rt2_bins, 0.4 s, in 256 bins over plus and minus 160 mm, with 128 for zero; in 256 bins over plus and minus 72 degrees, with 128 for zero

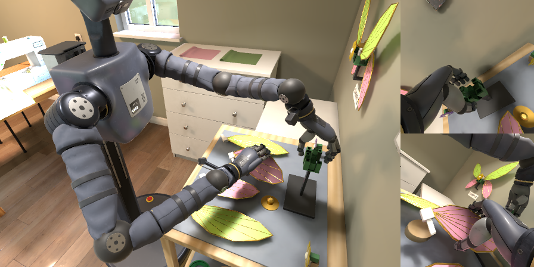R 545 22 902, 39 59 -71, 40 59 70, 87, tips 15 -6 124, 21 97 125, 4 95 125, -13 97 121, -27 93 108. L 721 -18 1003, 1 0 -100, -99 16 -1, 57, tips 15 -10 124, 21 -83 125, 4 -83 125, -13 -85 122, -27 -84 109. Base. Camera 539 -622 1500, -24 77 -60, 96 27 -4

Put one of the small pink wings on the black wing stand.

0 165 90 157 160 120 109 63 128 128 128 128 128 128 128 128 128 128 128 128 128 128 128 127 134 161 129 127 125 52 128 138 128 128 118 128 128 117 129 128 118 128 128 119 126 128 128 128
